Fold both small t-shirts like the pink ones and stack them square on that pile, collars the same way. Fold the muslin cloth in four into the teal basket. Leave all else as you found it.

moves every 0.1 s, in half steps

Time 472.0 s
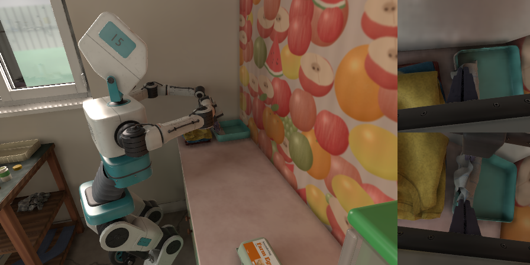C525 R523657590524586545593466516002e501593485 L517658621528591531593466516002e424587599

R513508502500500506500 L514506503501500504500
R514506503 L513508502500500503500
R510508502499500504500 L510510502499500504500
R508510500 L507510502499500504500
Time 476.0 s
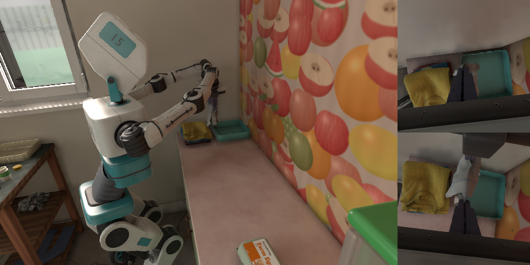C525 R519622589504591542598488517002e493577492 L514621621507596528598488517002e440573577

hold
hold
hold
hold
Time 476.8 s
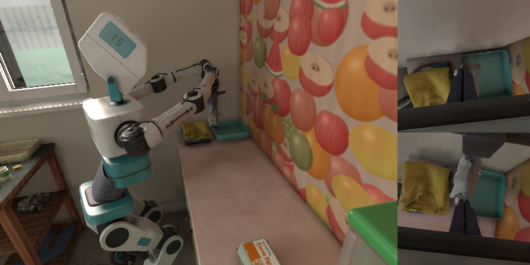C525 R519622589504591542598488517002e493577492 L514621621507596528598488517002e440573577

hold
hold
hold
hold
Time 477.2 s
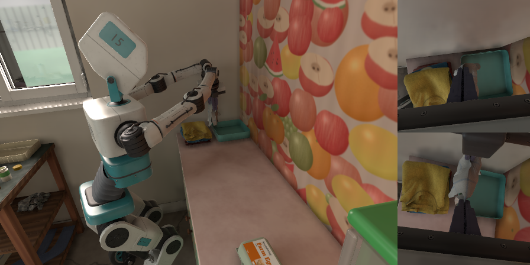C525 R519622589504591542598488517002e493577492 L514621621507596528598488517002e440573577

hold
hold
hold
hold
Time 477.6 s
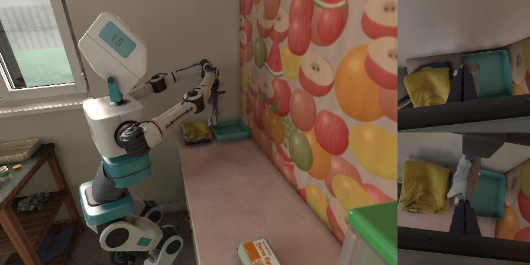C525 R519622589504591542598488517002e493577492 L514621621507596528598488517002e440573577

hold
hold
hold
hold
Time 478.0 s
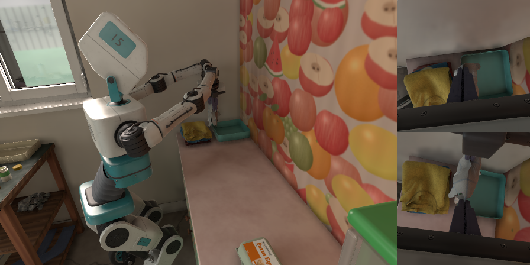C525 R519622589504591542598488517002e493577492 L514621621507596528598488517002e440573577

hold
hold
R514504503502500490500 L514504503502500490500e478490529
R527506505505498479500 L528508506503500480500e464492552
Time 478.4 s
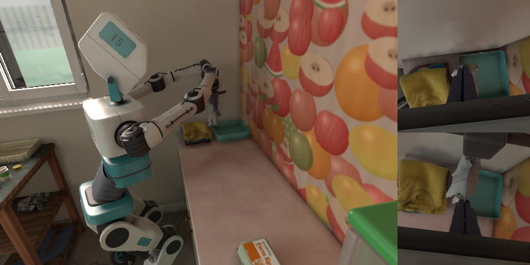C525 R522622590509590543597482517002e493577491 L516622621511595529597483517002e438573579

R531508506506498477500 L530510505502500476500e459498556
R531508506506498477500 L531508503503500475500
R531506506506500477500 L532506505503500475500
R532506505506500477500 L532508505502500476500
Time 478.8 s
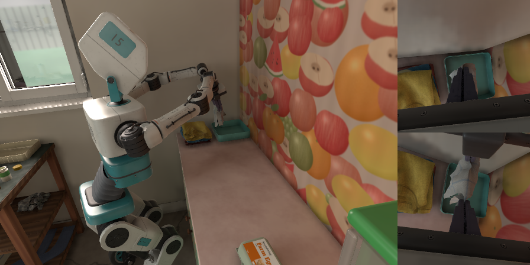C525 R528624591524585547592465516002e497578487 L523624622529590531592465516002e430573590

R534514506505500476500 L532514505505500476500
R534522506505500476500 L532522505505500476500
R531526506505500476500 L534526506505500476500
R532526505505500476500 L534526506505502476500
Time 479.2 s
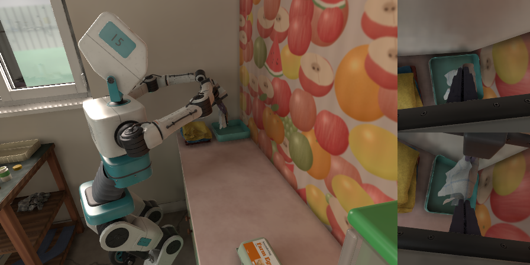C525 R536629593539577550584448515002e500580484 L531628623545583535584448515002e426577595

R534524506505500476500 L532526505505502476500
R531522506503500477500 L530522505503500477500
R517514503503500486500 L517514503500500486500
R504504501 L506504500
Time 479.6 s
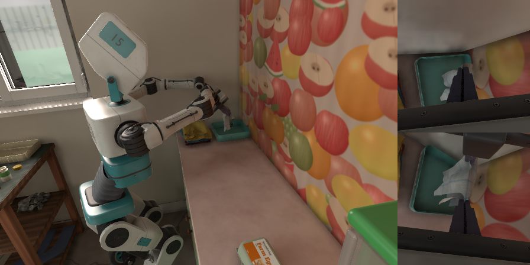C525 R541633594549570552576437513002e501582484 L535632624555575536577437514002e423581599

hold
hold
hold
hold
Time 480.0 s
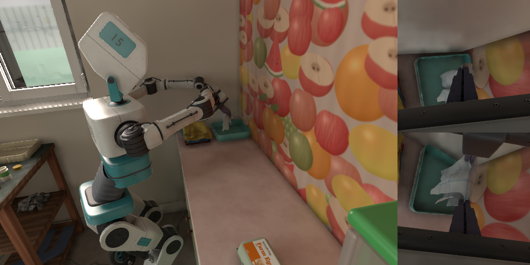C525 R541632593549570552576437513002e501582484 L535632624555575535577437514002e423581599

hold
hold
hold
hold
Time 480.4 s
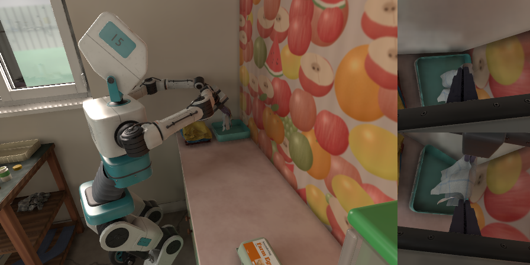C525 R541632593549570552577437513002e501582484 L535632624555575535577437514002e423581599

hold
hold
hold
hold
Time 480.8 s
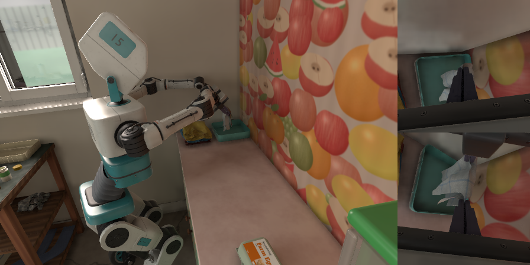C525 R541632594549570552577437513002e501582484 L535632624555575535577437514002e423581599

hold
hold
hold
hold
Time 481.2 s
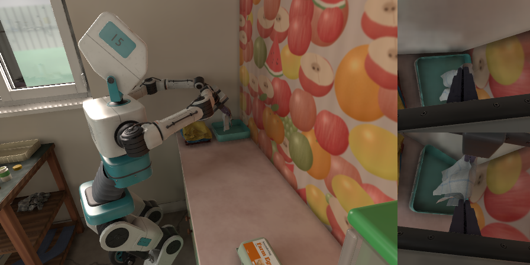C525 R541632594549570552577437513002e501582484 L535632624555575535577437514002e423581599

hold
hold
hold
hold
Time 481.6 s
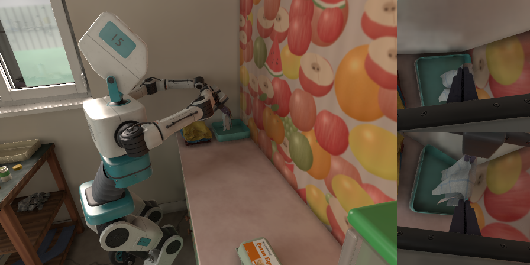C525 R541632594549570552577437513002e501582484 L535632624555575535577437514002e423581599

hold
hold
R549504508502500482500 L551506509503500480500e519514488
R600510517505500462500 L601510519508498462500e542536468
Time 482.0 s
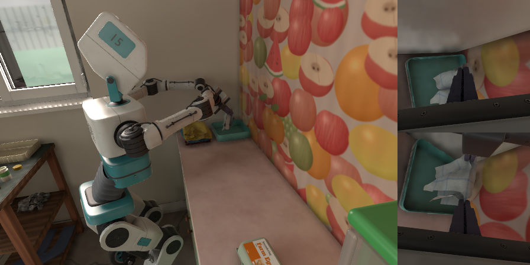C525 R548633595555564553570430512002e501583484 L543633625562569537570430513002e425582598

R618516522508498456500 L621514522509500455500e553554454
R599518516508498462500 L602516516508500459500
R507550502500500500500 L510550502503500497500
R413588487494500539500 L415588484495500538500
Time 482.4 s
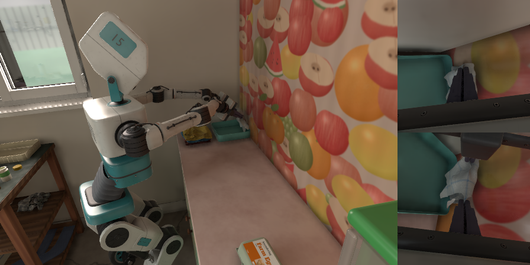C525 R558642597561558554563423512002e498591489 L553642627569561539562422511002e433592590

R370600478490500556500 L369600479489500558500
R389590480492500552500 L389590480491500554500
R427570484494500539500 L425570486492500541500e499502501
R462542492494500523500 L459542492495500524500e506500497
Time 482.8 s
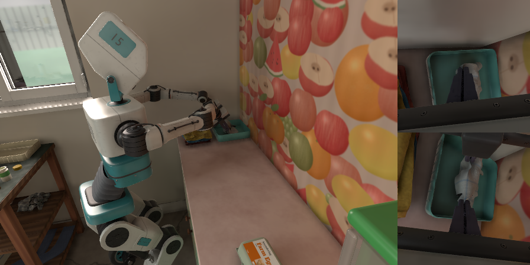C525 R537659593538578550585449515002e501595485 L532659624545582535584448515002e428592596

R486516497497500508500 L485516495
hold
hold
R493506498498500507500 L493506498498500507500
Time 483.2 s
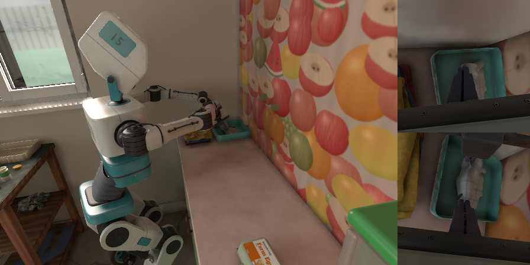C525 R536661593536579550586451516002e500596486 L531661623543584534585450515002e428592596

R486512497497502511500 L484512498497500514500
R483518497496502513500 L483516500497500514500
R483516497497500511500 L483516500498500513500
R487516496497500511500 L487516498497500511500
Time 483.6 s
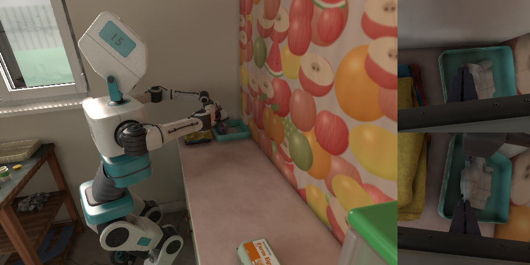C525 R533664592529583548590459516002e499598487 L527664623534588532590460516002e430593593

R493516496498502510500 L492514497498500510500
R493514498497500508500 L492514500498500510500
R493512498497500508500 L492514500498500510500
R492514497498500510500 L492514500500500508500
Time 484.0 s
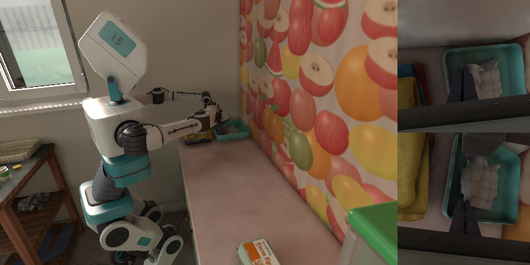C525 R531667591523586546593466516002e498599488 L526667623527591531593467516002e433594590

R493514496498500507500 L493514501500500508500
R496508499499500504500
hold
hold
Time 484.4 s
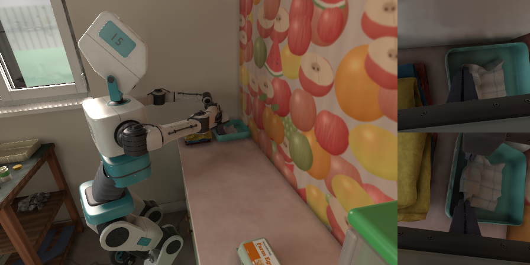C525 R530669591521587545594469517002e497601489 L525669623525592530594470516002e435596588

hold
R506498500500502500512 L504498501500500500512
R508496500 L510498502
R506496500 L507498502501500499500
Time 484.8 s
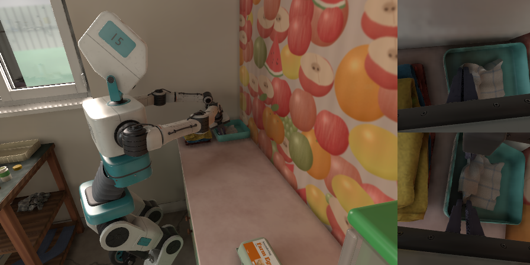C525 R532668591521587545594469516015e497601489 L526668623525592530594469517002e436596586

hold
hold
hold
hold
R500498500 L500498500
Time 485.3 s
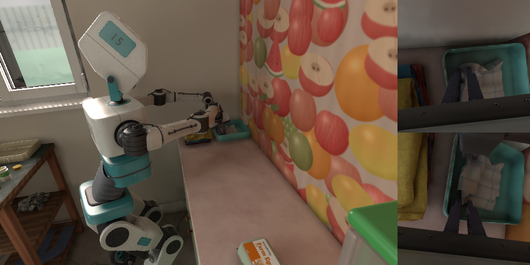C525 R532668591521587545594469516014e497600489 L526668623525592531594469516014e436596587

R500490500 L499490499
R497482500 L497482500
R496480499 L497480500
R497480497 L496480499
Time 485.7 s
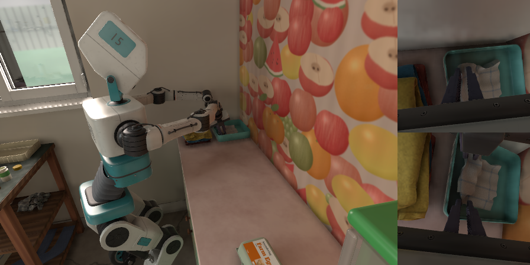C525 R531664591521587545594469516014e497599488 L525664623525592531594469516014e435594588

R496480499 L496480499
R496480499 L496480501
R496480499 L496480501
R496478499 L494478500
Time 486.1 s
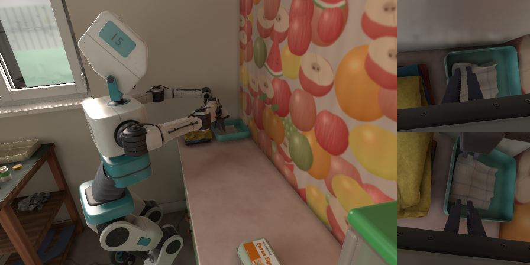C525 R530660591521587545594469516014e499596487 L524660623525592531594469516014e434591590

R494468494 L493468496500500503500
R492456489499500501500 L492456494
R490450487499500504500 L490452493499500504500e494468500
R489452488 L489452494
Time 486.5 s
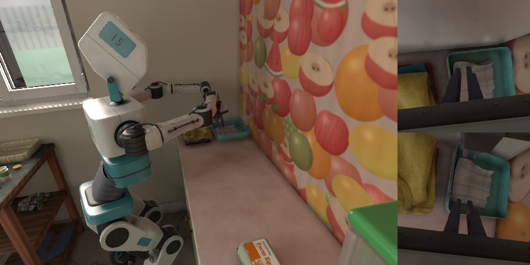C525 R528650588520587544594471516014e501591485 L522650622523592531594471516014e432586591

R493454487500500503500 L489452494500500503500
R492454489500500503500 L490454496500500503500
R493472493 L494472497
R499492499 L499492499499500501500
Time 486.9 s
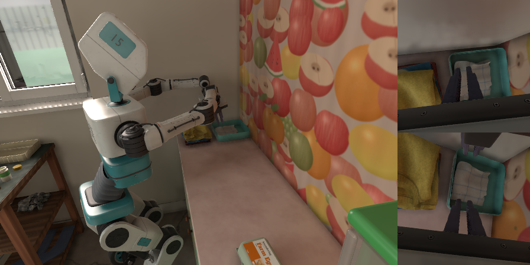C525 R527643586519588544595472516014e503587482 L521642621522593530595472516014e431581591

hold
hold
hold
hold
R495488466496502501511 L496488476497502503511
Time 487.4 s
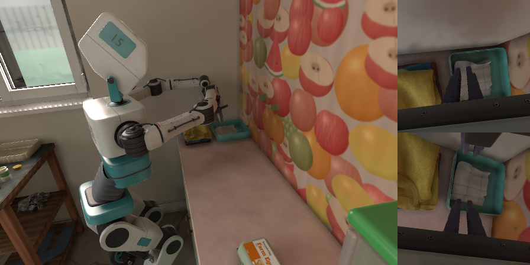C525 R527643586518588544595472516014e503587482 L521643621522593530595472517014e432581591

R490476432491504505522 L490476452494506503522
R492468416491506505500 L486468442494506503500
R489472419490508504533 L485470445493506504533
R489472419489508505500e521466444 L488472445491506505500
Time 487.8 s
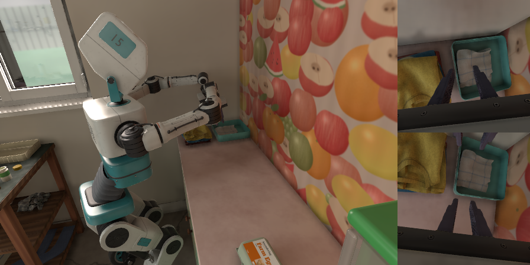C525 R525637570518591538596476513039e509582470 L518637609521595525596476513048e429577592

R490472418489506505519 L487472443493506507511
R490470418489506505500 L488470442494508506500
R489470419490506507512 L487472443493508504511e499478496
R489470419489506505500 L485472445491506505500e499478493
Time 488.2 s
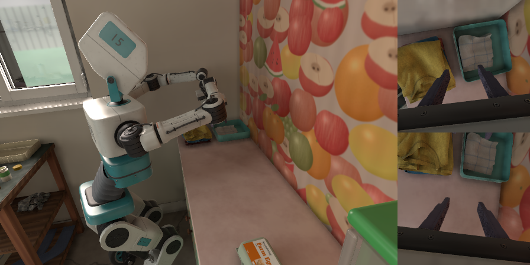C525 R522630553516594531597480510070e513576457 L515630597518596519598480509070e429573592

R489472419489508505506 L487472443491506505506e500482492
R494480416489508505500 L488480445493506504500
R499488412490508504505 L488490445494506503506
R499492409490508504500 L488492445496506504500
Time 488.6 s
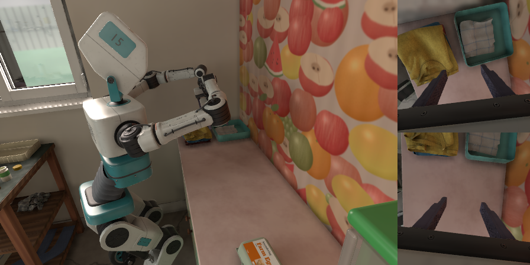C525 R521626534515596523599484506081e515573444 L513626584516598513598483506082e429570590

R499492409490508504506 L487492443496508504505
R500492411490506504500 L488492442494508503500
R502492410490506504506 L488492445493508504506
R499492409489508505500 L488492445493506504500
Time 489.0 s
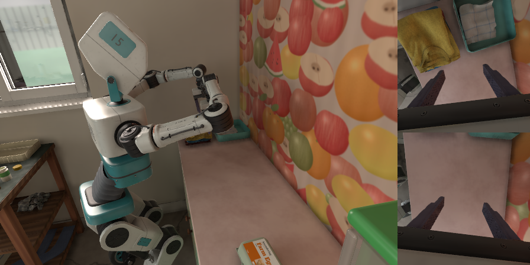C525 R521624514513598516599487502093e515572430 L510624572514599509599486501093e430569589

R500492411489508505505 L488492445494506503506
R500492411490508504500 L488492445496508504500e506488486
R500492411489508503506 L487492443496508504506
R500492411490508504500e483500442 L488492445494506503500
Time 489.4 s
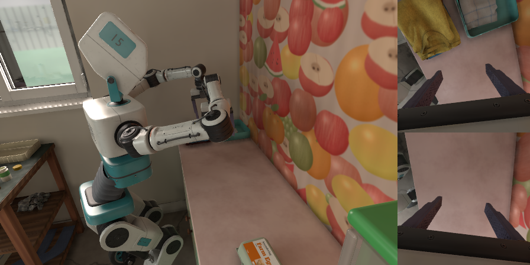C525 R521622494511599508599489496104e512573416 L507622559512599505599488496105e431567586

R499492412490508504506e480502439 L488492445493506504505
R497492411490508504500e478506443 L488492445493508504500
R500492417490506504500 L490492449494508503500
R500496450493504501500 L492496469
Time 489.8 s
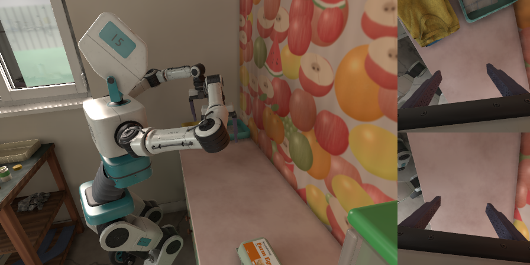C525 R520621475508600501599492491110e508575402 L505620547510600499599490491110e433566583

R502498484 L497500489
hold
hold
hold
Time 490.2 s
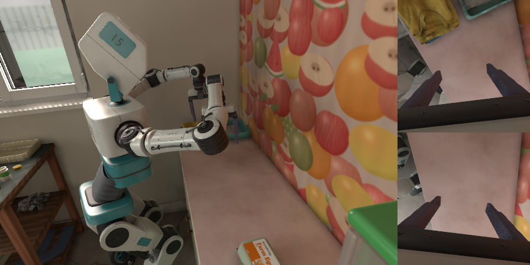C525 R521620473509600499599491491110e507575402 L504620546509600499599491490110e434566583

hold
hold
hold
hold
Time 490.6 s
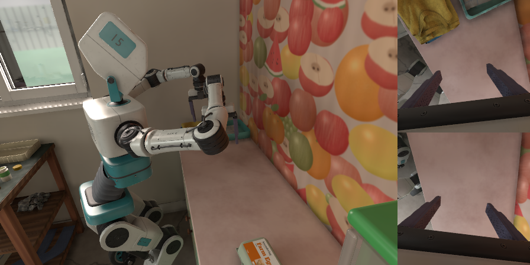C525 R521620473509600499599491491110e507575402 L504620546509600499599491490110e434566583

hold
hold
hold
hold
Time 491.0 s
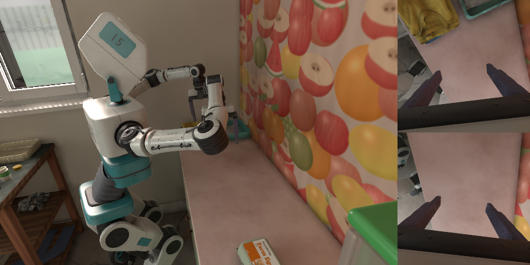C525 R521620473509600499599491491110e507575402 L504620546509600499599491490110e434566583

done
